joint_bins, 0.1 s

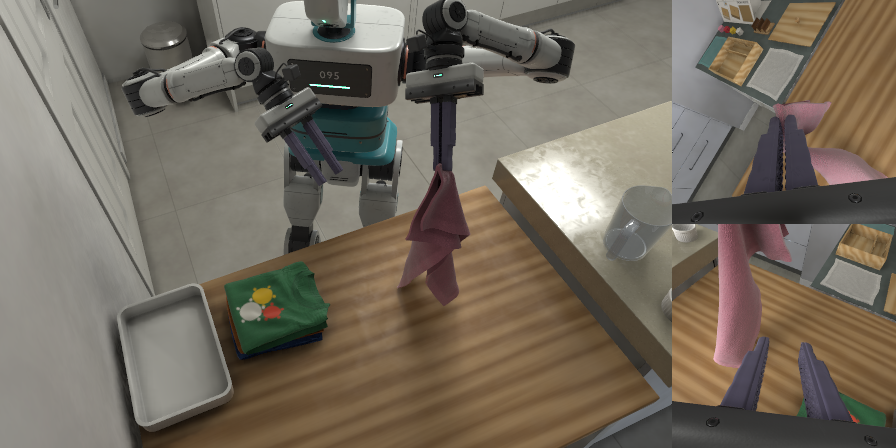R joints 99 31 -66 114 -100 68 35, 472 51 1175, 48 63 -61, 80 -61 0, 34. L joints 131 53 -84 107 -99 95 25, 523 269 1280, 77 10 -64, -24 -87 -43, 4. Torso joints 337. Base. Camera 1217 201 1952, -62 -11 -78, -16 99 -2

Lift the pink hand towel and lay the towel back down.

123 133 129 130 129 122 121 68 130 130 129 133 129 131 118 0 128 128 128 128
